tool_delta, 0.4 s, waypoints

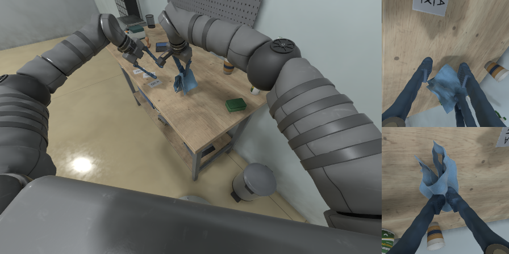R -35 373 603, 8 93 37, -79 -17 59, 2. L -181 383 636, 51 82 26, 54 -53 65, 49. Camera 1416, 0 82 58, 100 0 0

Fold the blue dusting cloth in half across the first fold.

R509458524478500507498 L500500500
